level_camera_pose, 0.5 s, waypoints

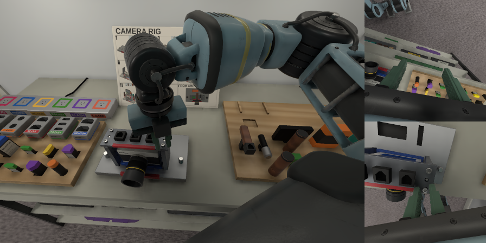R -49 319 228, 1 100 -1, 95 -1 30, 17. L -350 196 11, 0 100 0, -100 0 -3, 70. Base. Head -27 47. Camera 465, 0 73 69, 100 0 0
R488580307501600499595499530017 L413549253500600500400500497070 B500500500 E500500

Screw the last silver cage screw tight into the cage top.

R488580307501600499511501599017
